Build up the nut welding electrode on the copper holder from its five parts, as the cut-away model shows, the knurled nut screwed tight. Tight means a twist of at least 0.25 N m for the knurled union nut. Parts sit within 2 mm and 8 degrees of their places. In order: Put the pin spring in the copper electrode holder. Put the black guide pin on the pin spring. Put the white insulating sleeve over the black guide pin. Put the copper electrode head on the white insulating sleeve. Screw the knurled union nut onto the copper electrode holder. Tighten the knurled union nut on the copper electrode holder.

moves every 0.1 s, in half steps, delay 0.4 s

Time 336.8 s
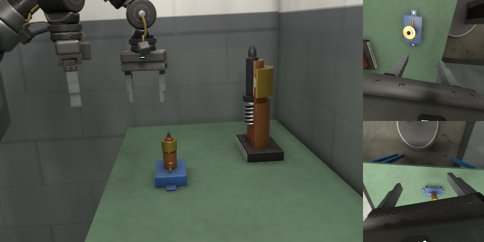C516 R438538434500600500469500595110e444430381 L474548467500600500401500511070e431451506

hold
hold
L500500500
done
